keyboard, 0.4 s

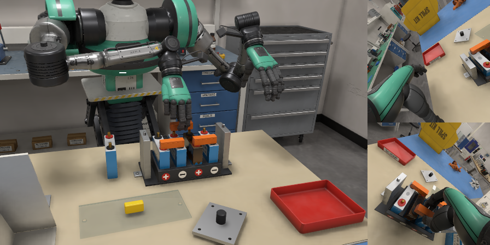R 2 382 871, 0 100 0, 27 0 -96, 12, tips 15 33 124, 24 60 125, 6 60 125, -10 40 59, -21 40 54. L 228 314 975, 0 100 0, -40 0 92, 96, tips 15 21 118, 21 -115 119, 4 -116 120, -13 -116 116, -28 -112 96. Base. Camera 510, 1 40 92, 100 -2 0

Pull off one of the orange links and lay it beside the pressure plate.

R> d1 r13 x12 ring 0 1 -2 little -1 1 -3
